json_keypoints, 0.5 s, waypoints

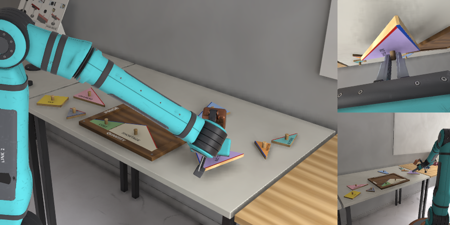R 652 -136 66, 55 57 -61, -71 70 1, 13. Base. Camera -124 -1105 776, 48 76 -43, 85 -53 1
{"arm": {"points": [585.7, -204.8, 138.6, 663.8, -147.7, 65.8, 640.5, -124.8, 66.0]}, "base": [0.0, 0.0, 0.000]}

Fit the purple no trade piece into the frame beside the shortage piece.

{"arm": {"points": [558.0, -118.7, 166.7, 649.9, -91.9, 93.6, 642.3, -73.1, 93.7]}, "base": [-0.1, 0.0, 0.000]}
